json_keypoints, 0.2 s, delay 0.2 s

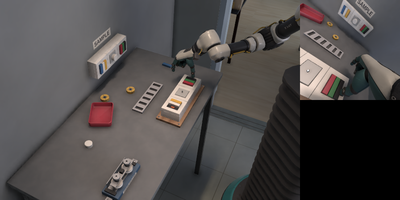R 394 -462 85, -1 1 -100, 70 -71 -2, 58, tips 15 -3 125, 15 96 125, 7 44 74, -10 40 66, -21 40 59. Base. Camera 919 647 1042, -23 -70 -68, -95 31 0
{"arm": {"points": [396.1, -463.1, 204.6, 367.3, -434.0, 85.3, 421.7, -489.5, 83.9], "thumb": [15.0, -3.2, 124.8], "index": [14.6, 95.6, 125.4], "middle": [6.6, 43.7, 74.1], "ring": [-9.8, 40.2, 65.7], "little": [-21.0, 39.6, 59.1]}, "base": [0.0, 0.0, 0.000]}

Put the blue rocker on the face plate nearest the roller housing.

{"arm": {"points": [400.5, -534.8, 206.6, 373.2, -506.9, 86.6, 427.1, -563.7, 86.7], "thumb": [14.8, -2.9, 124.5], "index": [14.6, 96.2, 125.3], "middle": [6.6, 43.7, 74.2], "ring": [-9.9, 40.1, 65.4], "little": [-21.5, 39.6, 58.4]}, "base": [0.1, 0.1, 0.000]}
